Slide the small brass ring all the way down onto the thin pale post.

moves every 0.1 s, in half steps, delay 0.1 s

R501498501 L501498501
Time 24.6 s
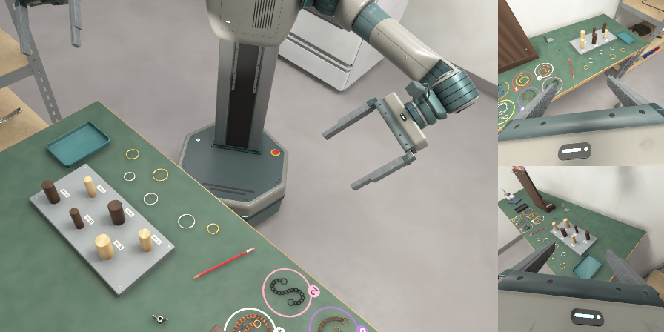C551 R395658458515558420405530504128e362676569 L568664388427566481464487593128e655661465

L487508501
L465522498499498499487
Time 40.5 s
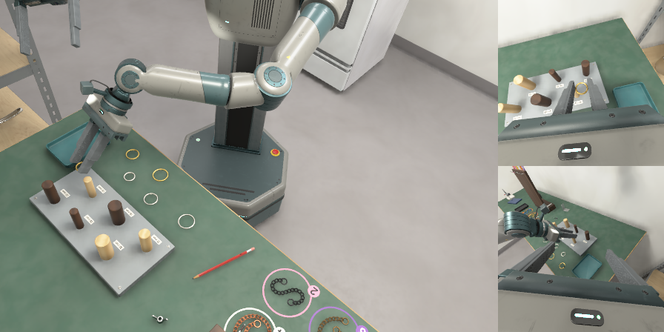C551 R395658458515558420405530504128e361676569 L416702402451574455433500574031e533663448

L513520482
L507514493
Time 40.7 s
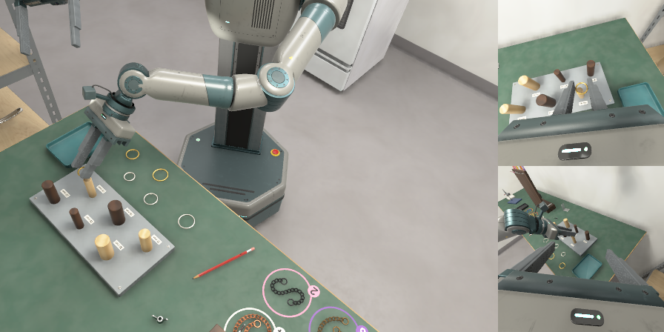C551 R395658458515558420405530504128e361676569 L418703398451575455433500574031e534663448

hold
L504500502
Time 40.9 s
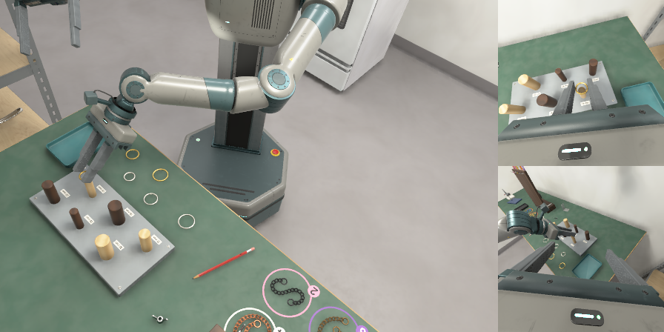C551 R395658458515558420405530504128e361676569 L419705397451574455433500574031e535664448

hold
L503498503
hold
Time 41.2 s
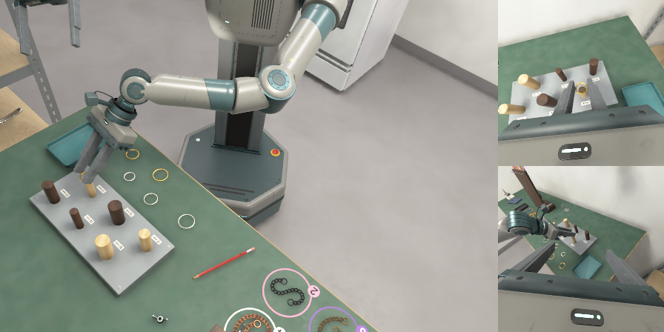C551 R395658458515558420405530504128e361676569 L419705397451574455433500574031e535664447

L503502503
L503506503
L503510503
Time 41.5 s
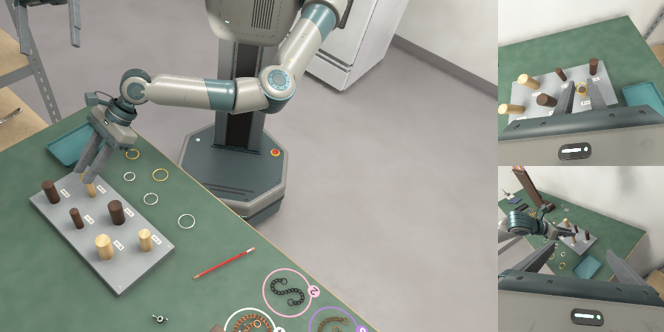C551 R395658458515558420405530504128e361676569 L419705397451574455433500574031e535665447

L503510503
L503512503
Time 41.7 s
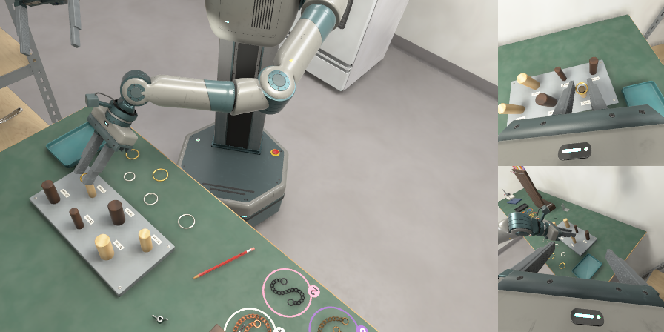C551 R395658458515558420405530504128e361676569 L419707397451574455433500574031e535665448

L503512503
L503518503
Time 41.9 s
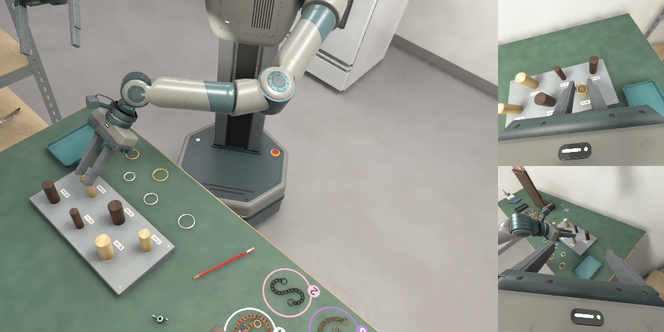C551 R395658458515558420405530504128e361676569 L419708397451574455433500574031e535666448

L503524503
L503534503
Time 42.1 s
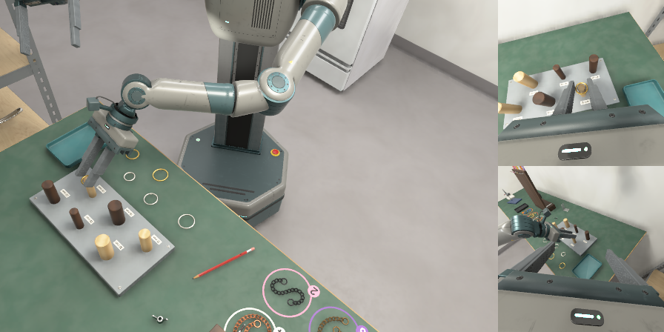C551 R395658458515558420405530504128e361676569 L419710398451574455433500574031e535667448

L503542500
L503548500
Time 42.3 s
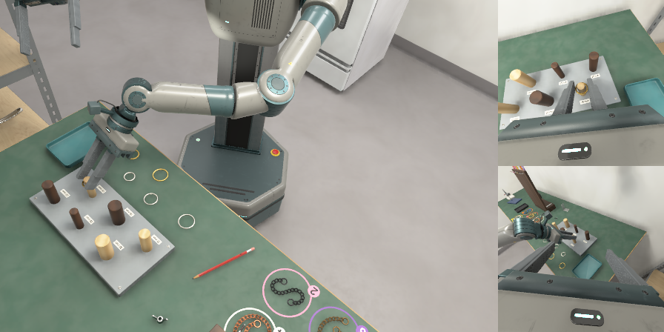C551 R395658458515558420405530504128e361676569 L419713398451574455433500574031e535668448

L503550503
L503544503
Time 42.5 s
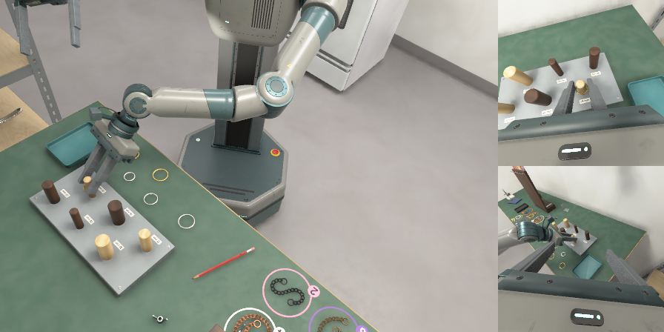C551 R395658458515558420405530504128e361676569 L419717397451574455433500574031e535671449

L503536503
L503524503
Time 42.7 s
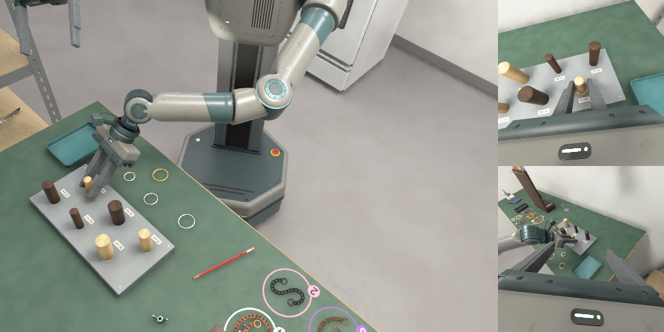C551 R395658458515558420405530504128e361676569 L419722397451574455433500574031e535673450

L503516503
hold
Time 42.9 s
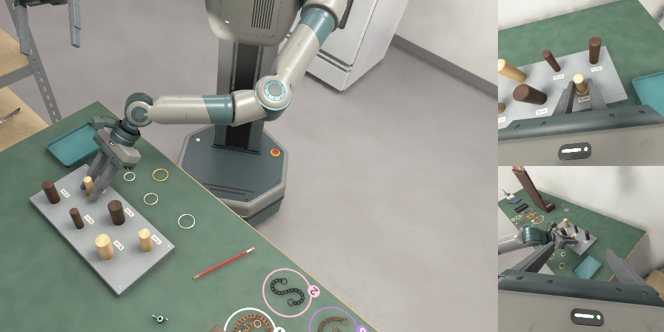C551 R395658458515558420405530504128e361676569 L419724398451574455433500574031e535675450

L501504501
hold
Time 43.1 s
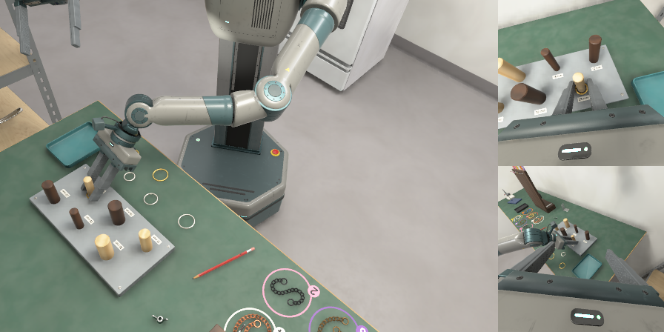C551 R395658458515558420405530504128e361676569 L419725398451574455433500574031e535675451

hold
L503500503500500500515
hold
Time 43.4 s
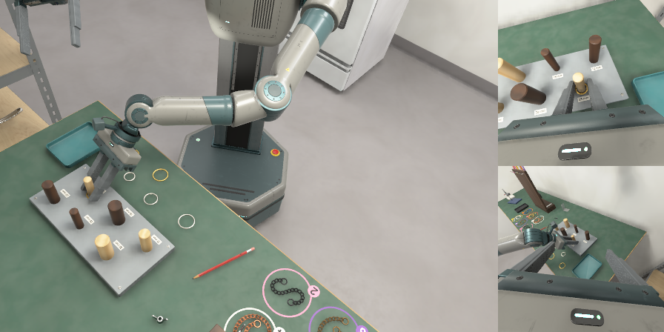C551 R395658458515558420405530504128e361676569 L419725398450574455433500574031e535675451

hold
hold
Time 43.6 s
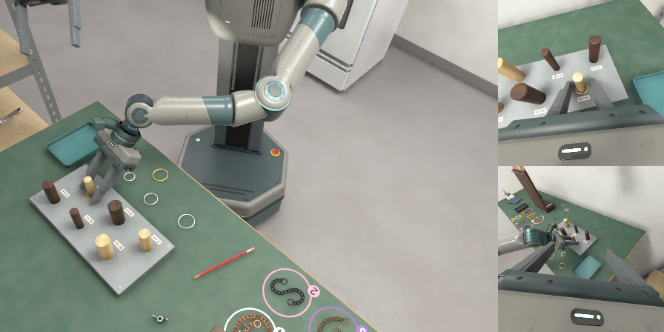C551 R395658458515558420405530504128e361676569 L419725398450574455433500574046e535675451

L503496500
L504476502
L506452503
L510420510
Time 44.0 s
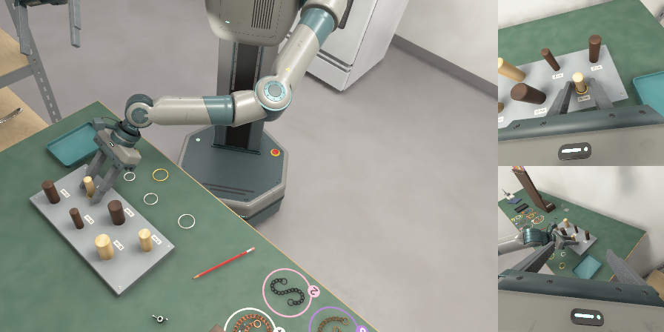C551 R394658458515558420405530504128e361676569 L419724398451574455433500574046e535675450

L518400519
L529390528
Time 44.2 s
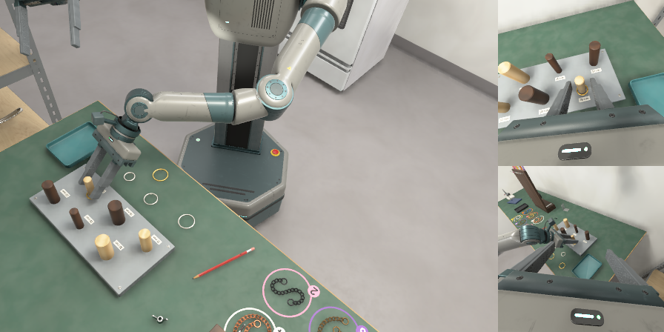C551 R394658458515558420405530504128e361676569 L420718398451574455432500574046e536672449

L540392534
L550402544
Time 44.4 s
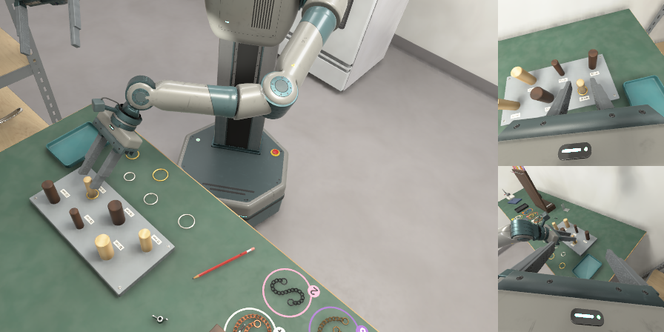C551 R395658458515558420405530504128e361676569 L421709400450574455432500574046e538668447

L558410550
L555428549
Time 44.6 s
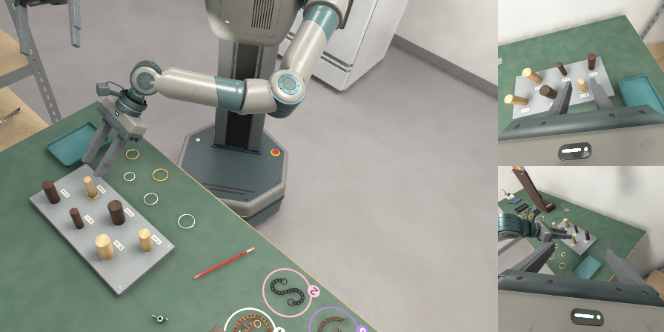C551 R395658458515558420405530504128e361676569 L425700403450574455432500574046e542664444

L547448544
L532470528
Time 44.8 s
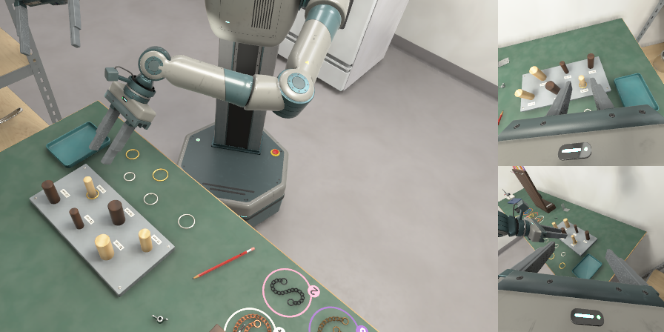C551 R395658458515558420405530504128e361676569 L430693408450574454433500574046e547662442

hold
hold
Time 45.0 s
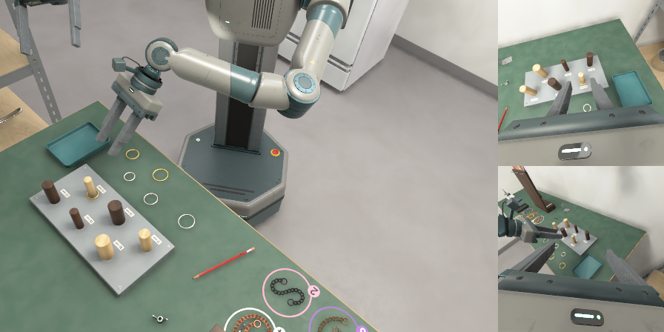C551 R395658458515558420405530504128e361676569 L433690411450574455433500574046e549661441

L503498503
hold
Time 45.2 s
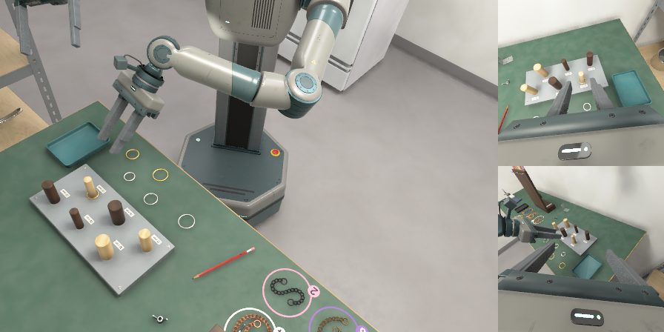C551 R395658458515558420405530504128e361676569 L434690411450574455433500574046e550661441

hold
hold
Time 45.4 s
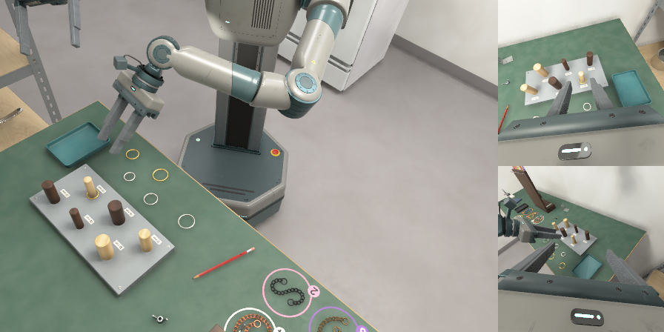C551 R394658458515558420405530504128e361676569 L434690411451574455433500574046e550661441

hold
hold
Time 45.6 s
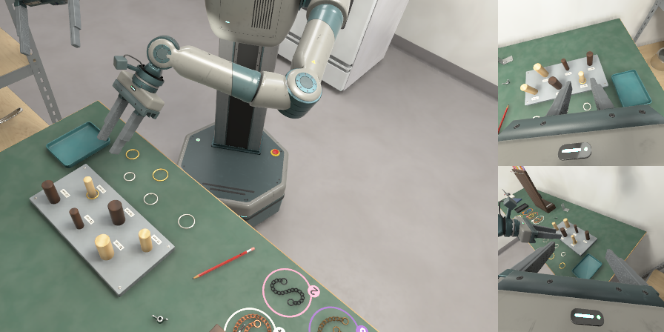C551 R395658458515558420405530504128e361676569 L434690411451574455433500574046e550660441

hold
hold
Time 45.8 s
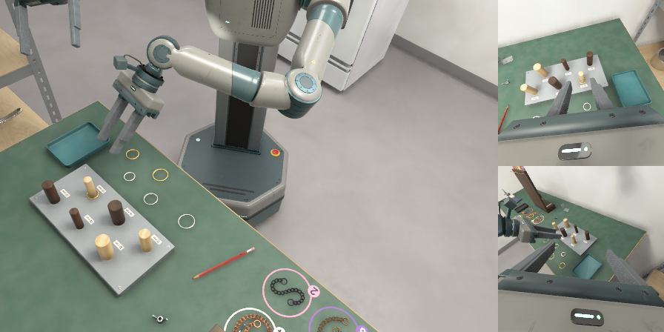C551 R395658458515558420405530504128e361676569 L434690411451574455433500574046e550660441

done
